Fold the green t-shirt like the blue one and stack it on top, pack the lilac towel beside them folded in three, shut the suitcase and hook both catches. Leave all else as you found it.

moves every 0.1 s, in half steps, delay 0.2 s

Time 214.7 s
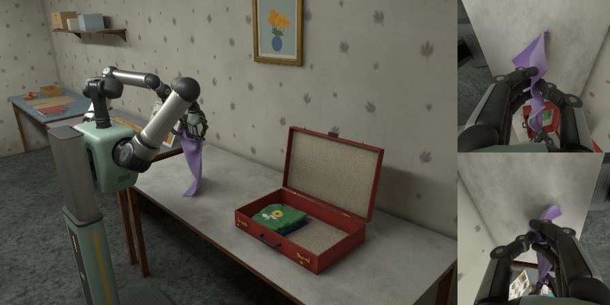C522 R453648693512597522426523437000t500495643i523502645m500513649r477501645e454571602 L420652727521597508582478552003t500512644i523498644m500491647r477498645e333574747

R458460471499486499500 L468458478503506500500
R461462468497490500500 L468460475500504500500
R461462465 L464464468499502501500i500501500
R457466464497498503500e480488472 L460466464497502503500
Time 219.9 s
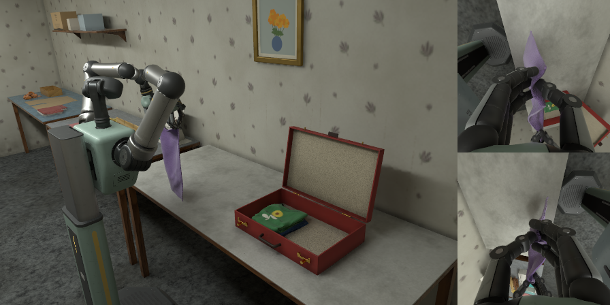C522 R431629675508598518434519427000t500495643i523502645m500513649r477501645e445565588 L399633711518598505585481549003t500512644i523499645m500491648r477498645e318568740

hold
R500498497501500501500 L497498497499498499500
R500500497503502503500 L496500499496494496500
R501500496503504506500 L496500501491492495500
R501502496503504506500 L496502504489488495500
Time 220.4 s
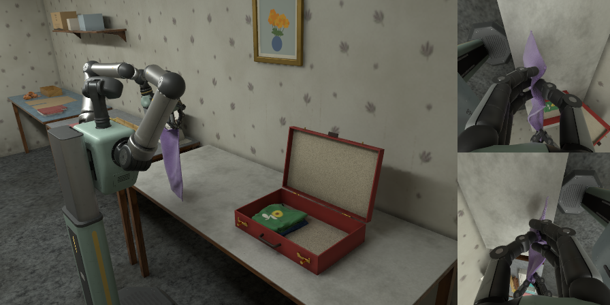C522 R431629675507598519434519428000t500495643i523502645m500513649r477501645e446566587 L399633710520598504584481551003t500512644i523499645m500491648r477498645e317569741

R503504494504506507500 L496504507487484493500
R504506496506506508500 L496506507484482490500i500501500
R506508497507506510500 L497508506483482489500
R504512499507506510500 L497512506484482490500
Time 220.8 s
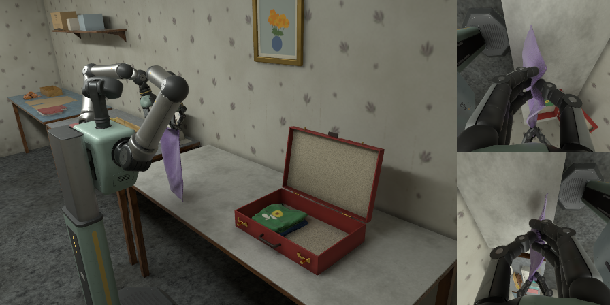C522 R432630675502597522430517431000t500495643i523502645m500513649r477501645e449569584 L398634712525597497577482561003t500512644i523499645m500491648r477498645e313574747

R509518503503504508500 L504516510489486495500
R516524510501502504500 L513524512491492497500
R526534522500502503500e516510518 L526534522496496499500
R535544530e518510528 L535544530
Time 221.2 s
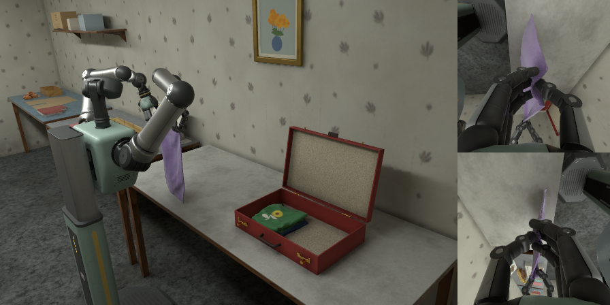C522 R434634676497597525427515434000t500495643i523502645m500513649r477501645e454573583 L400638714530595491570485570003t500512644i523500645m500491648r477498645e310580753

R540546533499500501500e520510534 L539546535499500501500
R540542533499500501500 L539542535
R537538533 L537538533499500501500e531508508
R536534532499500501500 L535534530
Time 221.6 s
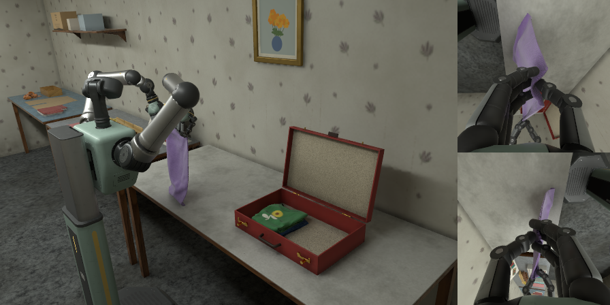C522 R442644683496597524426513434000t500495643i523502645m500513649r477501645e458575590 L408648721529595489569487571003t500512644i523500645m500491648r477498645e317584757

R537530530 L535530530500498500500m500510496
R539530532 L536530532499500501500
R540532533499500501500 L537532533499500501500
R537532533 L537532533
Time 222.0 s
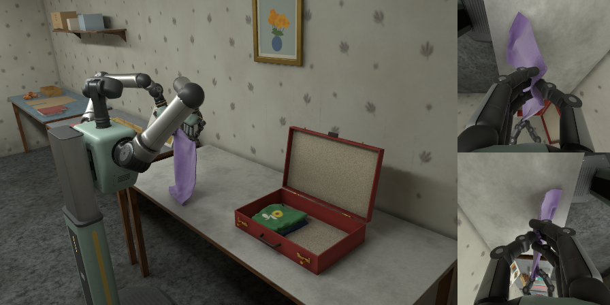C522 R451651691495597523426512434000t500495643i523502645m500513649r477501645e462578598 L416655728528595488570489571003t500512644i523500645m500491648r477498645e324586758

R536534532e508512538 L536532532500500500500
R536534532e508512535 L535534530
R536536529 L533536529
R536536529 L535536530
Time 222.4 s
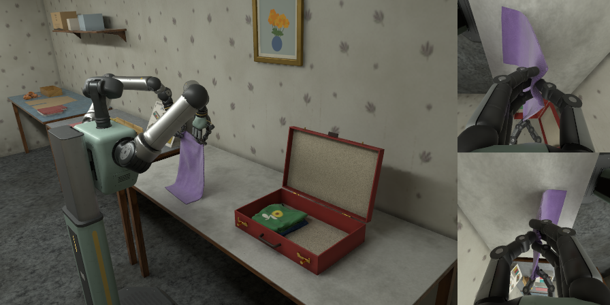C522 R459659699494597522426510433000t500495643i523502645m500513649r477501645e464580606 L425663736527595487570490571003t500512644i523500645m500491648r477498645e331589760

R536538529 L535536530
R535538530 L535538530e537514499
R535540530 L533538529
R533538529 L532538528
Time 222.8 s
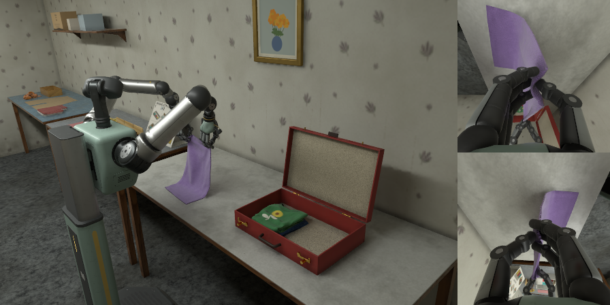C522 R467667706494597522426510433000t500495643i523502645m500513649r477501645e466585614 L433671743527595487570490571003t500512644i523500645m500491648r477498645e338593760

R533538529 L533540529
R533538529 L533540529
R536540529 L533538529
R536538529 L533538529501498499500
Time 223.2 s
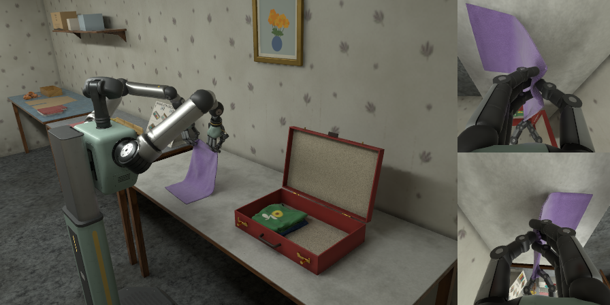C522 R475676713494597522426510434000t500495643i523502645m500513649r477501645e468590622 L440680750527595487570490571003t500512644i523500645m500491648r477498645e346597761

R533538529503500497500 L533538529503498497500
R532538528 L533538529503500497500
R532538528503500497500 L532538528503500497500
R535538528503502497500e508542538 L532540528503500497500
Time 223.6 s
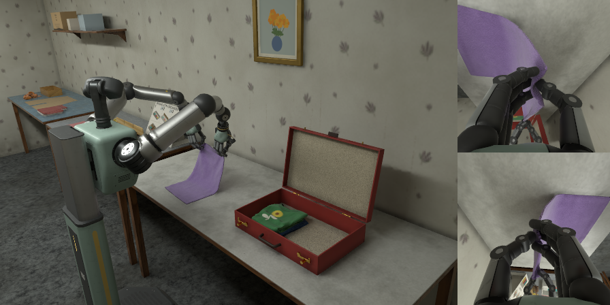C522 R483685720494597523426512434000t500495643i523502645m500513649r477501645e469596630 L448689757528595488569488571003t500512644i523500645m500491648r477498645e353603761

R535540528504502496500 L533538529503500497500
R535540528 L533538529504500496500
R533540529501500496500 L532540528
R530538529503500497500 L530538529503498497500
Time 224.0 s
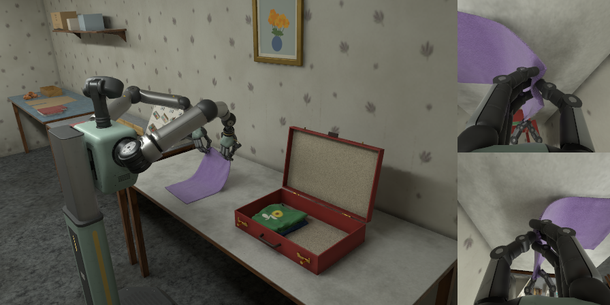C522 R491694727496597525426514434000t500495643i523502645m500513649r477501645e470604637 L456698763530595490569486571003t500512644i523500645m500491648r477498645e361609760

R527534523503500497500e498550537 L527534523503498497500
R524528518503500497500 L523528519503500497500
R516520512 L517520514
R511512508 L510512510
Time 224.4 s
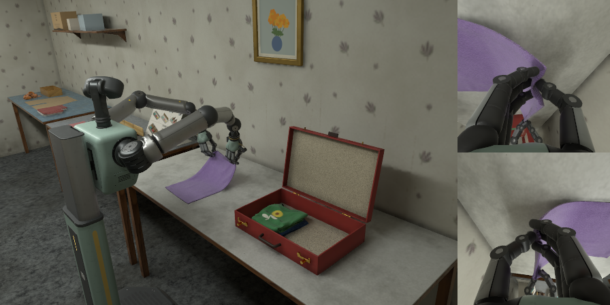C522 R497702733498596526426516434000t500495643i523502645m500513649r477501645e469613644 L462706769531595491569484571003t500512644i523500645m500491648r477498645e367615758

R503504503501500499500 L503506503501500499500
hold
R497498497
hold
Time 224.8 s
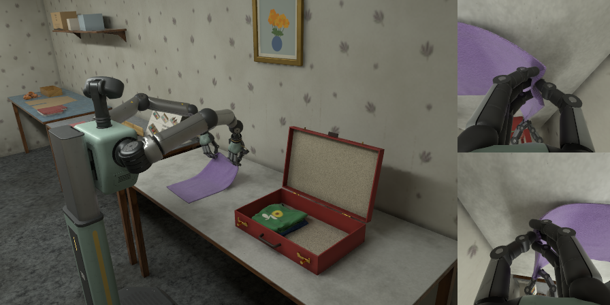C522 R499704734498596527426517434000t500495643i523502645m500513649r477501645e469615646 L464708771532594492569483570003t500512644i523500645m500491648r477498645e369617757

hold
hold
L499498499
hold
L499498499
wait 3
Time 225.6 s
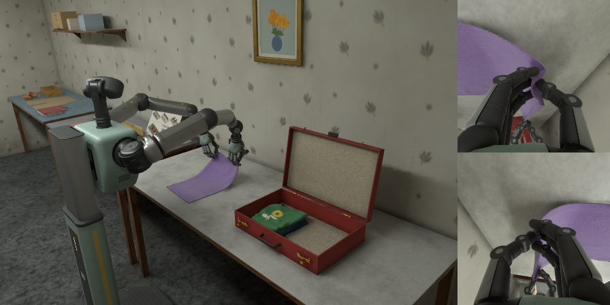C522 R499704734498596527426517434000t500495643i523502645m500513649r477501645e469615646 L464708771532594492569483570003t500512644i523500645m500491648r477498645e369617757

R494500494 L494502497
R490504490500502497500 L491504495500502500500
R483508486500506497500 L489508492501504501500
R478510482501508499500 L488512489503504503500
R474514478501508499500 L486516486503504503500
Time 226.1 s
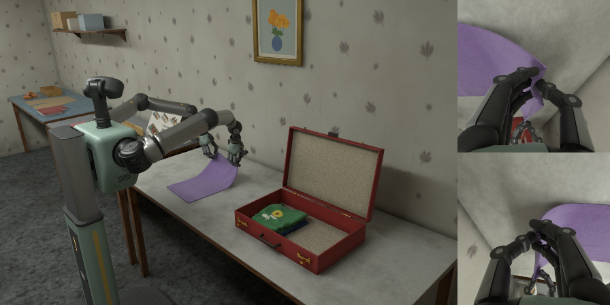C522 R497705733500596527425518436000t500495643i523502645m500513649r477501645e470614644 L463709770531595492570483569003t500512644i523500645m500491648r477498645e369617758

R468516475500510497500 L481518485503506503500
R467518474501510496500 L478516485504506501500
R466518475501508496500 L477516483504506501500e496496501
R466516475501504496500 L478514482
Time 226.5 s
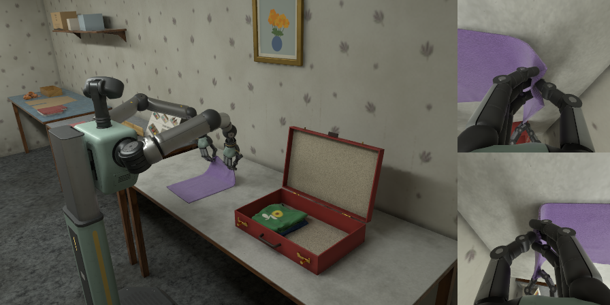C522 R491709728504596528421520442000t500495643i523502645m500513649r477501645e473614637 L459713767529595493573483566003t500512644i523500645m500491648r477498645e367617759

R467516474501502493500 L477512483503500500500
R468516475501502493500 L477512483503500500500
R466518475501500493500 L477512481503500500500
R466518475503500494500 L477510483503500500500
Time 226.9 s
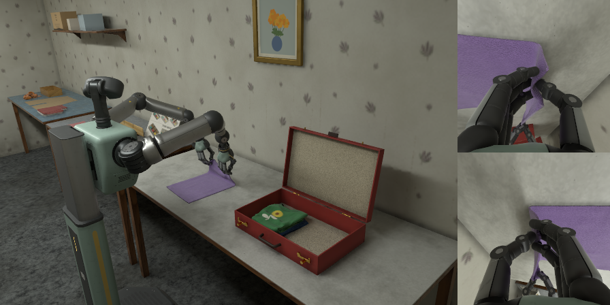C522 R484713723509595529421525444000t500495643i523502645m500513649r477501645e476614633 L455716764529596494574481565003t500512644i523500645m500491648r477498645e364616760

R466518475504502493500 L476510482503500500500
R467518477503500491500 L477510481503500500500
R467520477501500493500 L477512481504500499500
R470520477503502494500 L477512483
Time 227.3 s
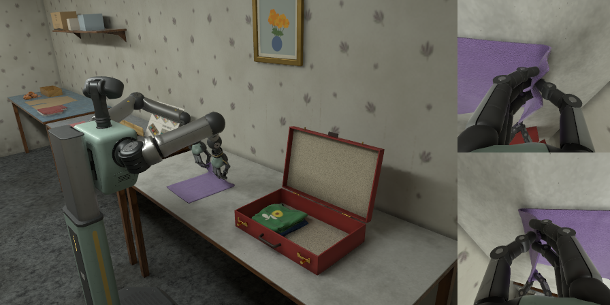C522 R477717718515594531422530445000t500495643i523502645m500513649r477501645e477615629 L450719760529596496574480564003t500512644i523500645m500491648r477498645e361616762

R470522477504502493500e503506497 L477512483503500500500
R468524475504500493500e500506503 L476512482503498500500
R468522478504500493500 L477510483504498499500
R474520481503500494500 L478508485
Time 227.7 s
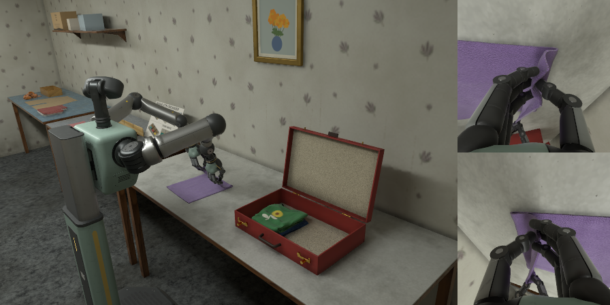C522 R471722713520592533424536446000t500495643i523502645m500513649r477501645e478617628 L445722756530595499573478564003t500512644i523500645m500491648r477498645e358617764

R480518483503500494500 L483506486
R484514488501500496500 L487506490
R487508490500500497500 L491504492501500499500
hold
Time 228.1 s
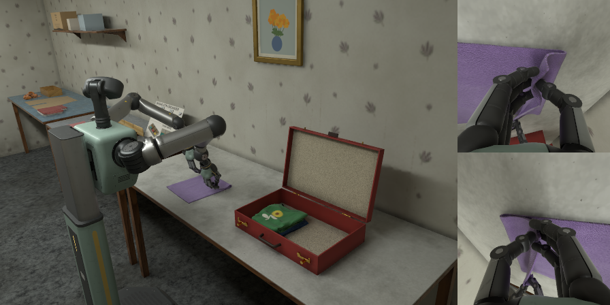C522 R467726710523591535425540447000t500495643i523502645m500513649r477501645e478619629 L442724754530595500573477564003t500512644i523500645m500491648r477498645e356617765

R497500497
hold
hold
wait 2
R499498499501500499500t500503498i500503500m500491496r500503500 Lt500495498i500497501m500506498r500499500
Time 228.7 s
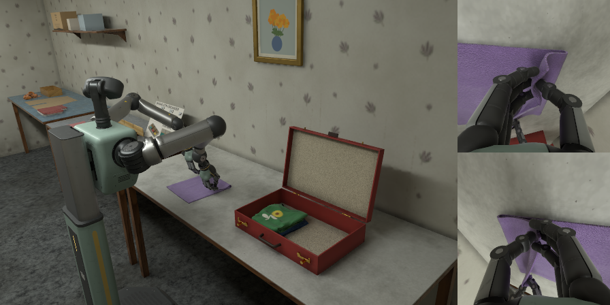C522 R466727709524591535425540447000t500495643i523502645m500513649r477501645e478619630 L442724753531595501573476564003t500512644i523500645m500491648r477498645e356617765

Rt500488501i500516502m500504498r500516502 Lt500508500i500483502m500492499r500485502
Rt500472503i500528503m500518499r500528503 Lt500522501i500474502m500481499r500472502
Rt500467502i500531502m500523499r500532502 Lt500526501i500471501m500477499r500468501
Ri500522500m500521499r500522500 Lt500521501i500478501m500478500r500476500
Ri500513499r500513499 Li500485500m500485500
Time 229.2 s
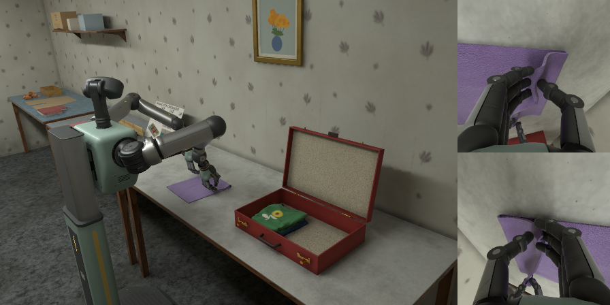C522 R466727709524590535425541447024t500481645i523520647m500522647r477519647e478619629 L441724753531595501573476564024t500523645i523482647m500481647r477481647e356617765

Lm500492500
Rm500502500
hold
Li500499500
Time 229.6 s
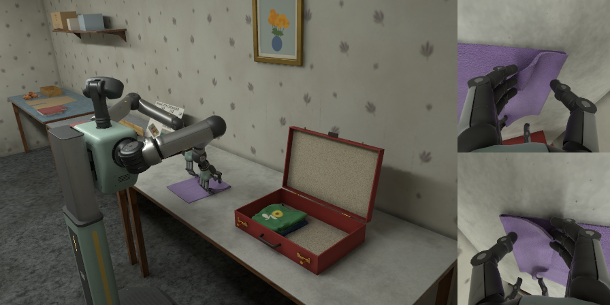C522 R466727709524590535425541447059t500461645i523537647m500538646r477537646e478619629 L441724753531595501573476564058t500538645i523464647m500463647r477463647e356617765

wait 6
R499496499
R499492499 L499494499
R499486496 L497486497
R497480494 L496478496
R496482496 L496480496
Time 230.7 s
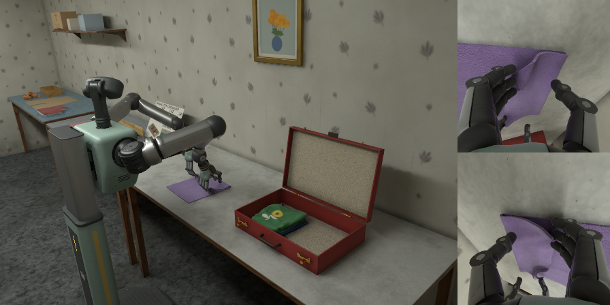C522 R466726709524590535425541447060t500461645i523538647m500538647r477537646e478618629 L441724753531595501573476564059t500539645i523463647m500463647r477462647e355617765

hold
hold
hold
R499498499
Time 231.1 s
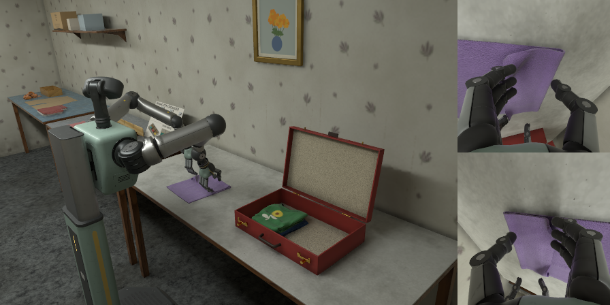C522 R466723709524590535425541447060t500461645i523538647m500538647r477537646e478617628 L441721753531595501573476564059t500539645i523463647m500463647r477462647e355615765

R499496499 L497496497
R494486497497500503500 L491488495500500503500
R490476493493500507500 L487480490500500506500
R486464492490500510500 L480470483502502507500e503476491
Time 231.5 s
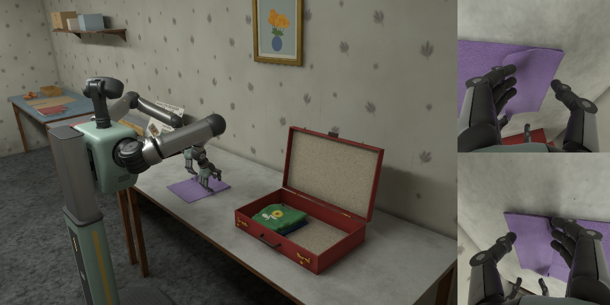C522 R466723709524590535425541447060t500461645i523538647m500538647r477537646e478617628 L441721753531595501573476564059t500539645i523463647m500463647r477462647e354615765

R480458489486500512500 L471464478500502508500e498468490
R470464485483500514500 L461470471499502510500
R460472481483500514500 L453480466499504513500
R454484475485500513500 L445490459497504514500
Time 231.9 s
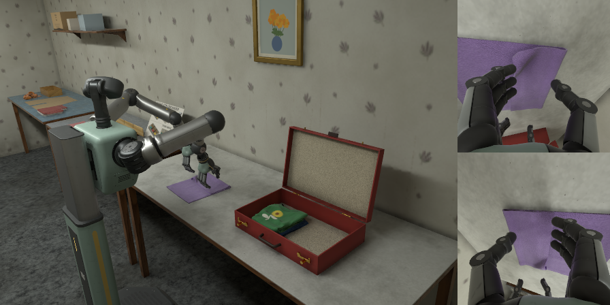C522 R463717707518594528423531445060t500461645i523538647m500538647r477537646e477612628 L437715750526597501575480563059t500539645i523463647m500463647r477462647e354610764

R449490473486500512500e493488510 L443496456497504514500
R444494469488500513500e493490510 L440498453499504513500
R440496467489498512500 L437498453499504513500
R440500467487498510500 L438502455499502513500
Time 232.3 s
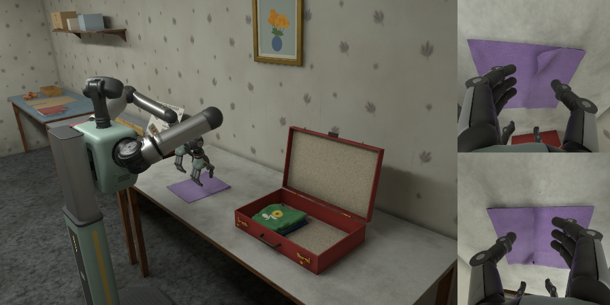C522 R453713702508598517421517442060t500461645i523538647m500538647r477537646e475609629 L425713742517599499578488561059t500539645i523463647m500463647r477462647e351606763

R443506467489500509500 L444506457497502511500e500494497
R450514471492500509500 L453514466496502510500
R457518475493500507500 L461520471497500509500
R467518482494500506500 L471520478
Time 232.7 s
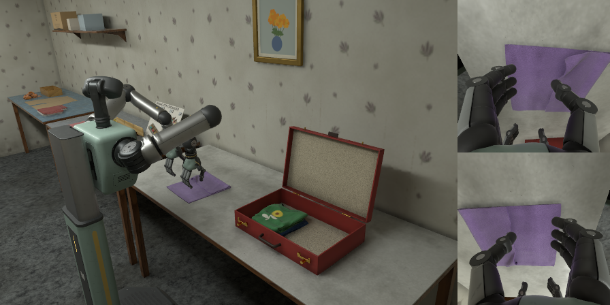C522 R439714694500600508420505440060t500461645i523538647m500538647r477537646e474609632 L411714731507600497580496560059t500539645i523463647m500463647r477462647e350604763

R477514486 L478514485499500504500
R486508492499500501500 L489506492
L496500496
hold
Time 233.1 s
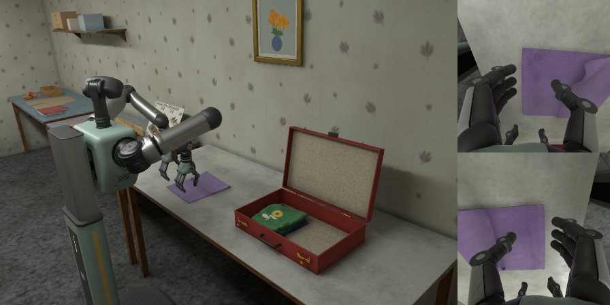C522 R433718690497600505420500440060t500461645i523538647m500538647r477537646e474611634 L405718727503600496580500560059t500539645i523463647m500463647r477462647e350606764

hold
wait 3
R501498499
hold
hold
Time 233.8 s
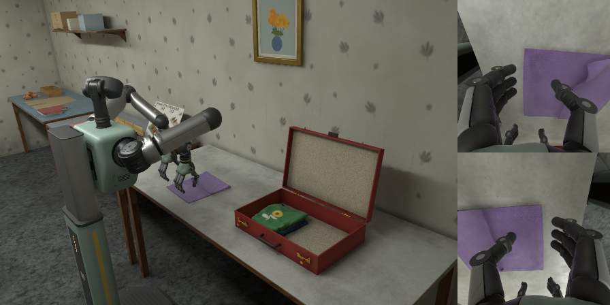C522 R433718690497600505420500440060t500461645i523538647m500538647r477537646e474611634 L405718727503600496580500560059t500539645i523463647m500463647r477462647e350606764

hold
R494510494499500499500t500504500i500496500m500497500r500497500 L494510494t500496500i500504500m500504500r500504500
R491522492t500502500i500499500m500499500r500499500 L490522490t500497500i500501500m500501500r500501500
R489536492497500500500t500506500i500497500m500497500r500497500 L486536489501500501500t500494499i500503499m500503499r500503499
R487544490t500502500i500498500e496526521 L486544489501500504500t500498500i500502500m500502500r500502500
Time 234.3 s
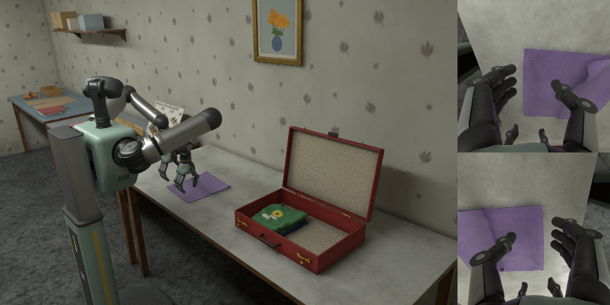C522 R432719690497600504420500440058t500462645i523536647m500537647r477536646e474613635 L405719727503600496580500560056t500538645i523464647m500464647r477464647e351608764

R490550493497500500500t500502500 L490550490501500504500t500497500i500502500m500502500r500502500
R494548494497500500500t500506499i500496500m500496500r500496500 L493550493t500493499i500504500m500504500r500504500
R496540496t500501500i500499500m500499500r500500501 L494540494t500499500i500501500m500501500r500501500
R497528497i500499500m500499500r500499500 L497528497t500501500
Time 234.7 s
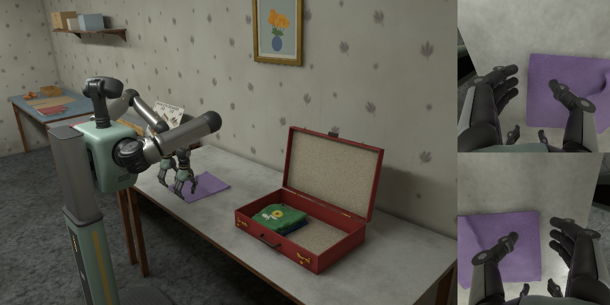C522 R430729689497600502420498440053t500464645i523535647m500535647r477534646e473619640 L402729725500600496580502560051t500534645i523466647m500466647r477466647e356615764

R499514499 L499514499
L497506497501500501500t500504501
Rt500498501 Lt500504501
Rt500498501 Lt500504501
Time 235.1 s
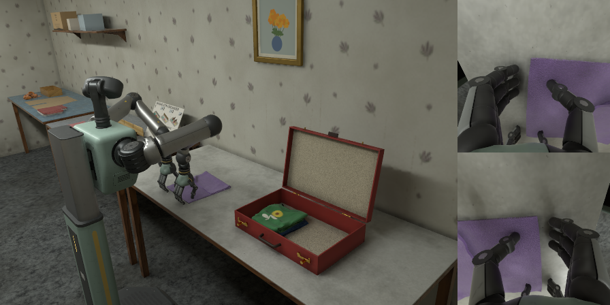C522 R430733688498600502420499440049t500467644i523533647m500534647r477533647e473621641 L402734724501600497580501560047t500532644i523468646m500467647r477467647e357617765

Rt500500501i500498500m500498500r500498500 L500506500t500501501i500501500m500502500r500502500
R500508500t500504501i500494500m500495500r500495500 L501506501t500496501i500505500m500505500r500505500
R504506501t500508501i500491500m500491500r500491500 L503506503t500493501i500509500m500508500r500508500
R506506503t500510501i500489500m500489500r500489500 L504506504t500491501i500511500m500511500r500511500
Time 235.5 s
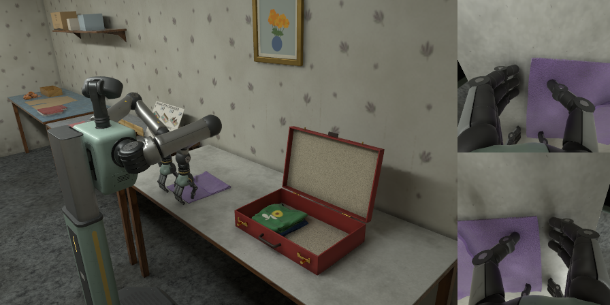C522 R430733688498600502420500440048t500467644i523533647m500533647r477532647e473621641 L402734725501600498580501560046t500531644i523468646m500468647r477468647e357617764

R504508501t500511500i500488500m500488500r500489500 L503506503t500489500i500511500m500512500r500512500
R501508501t500511500i500489500m500489500r500489500 L501506501t500493500m500508500r500508500
R500508500t500504499i500498499m500498499r500498499 L500506500t500496499i500502499m500502499r500502499
R501508499t500508498i500497499m500497499r500497499 L499506501t500492498i500504499m500503499r500503499
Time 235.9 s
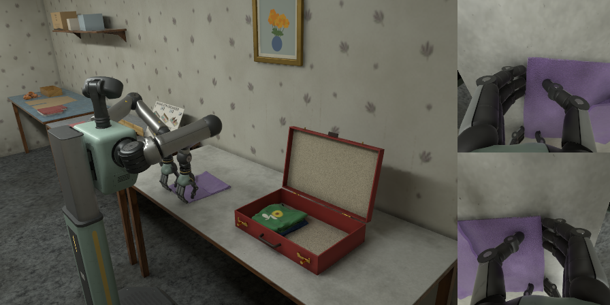C522 R432733690498600503420500440024t500477645i523519647m500519647r477519647e473621641 L404734726501600498580500560023t500522644i523480646m500481647r477481647e357617764

R501508499t500511497i500495498m500495498r500495498 L500506503t500490497i500505499m500504499r500504499
R503506500 L501504501m500504499
R503504500 L501504501m500503499r500503499
R504504501i500497500m500497500r500497500 L503502503t500496499i500503499m500503499r500503499
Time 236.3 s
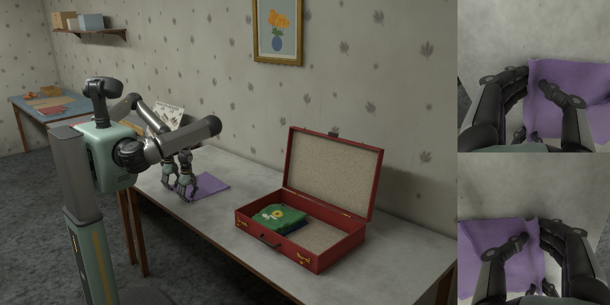C522 R433734691497600502420499440011t500486642i523514645m500515645r477514645e473622641 L405734727501600497580501560012t500514642i523484645m500484646r477484646e358617764

R504502501t500503500 L504502504t500497500i500503500
R504502501t500503500i500498500m500496499r500498500 L504502504r500502500
R507504501t500503500i500498500m500495499r500498500 L504500504t500498500m500503500r500502500
Rm500494499r500498500 Li500502500r500502500
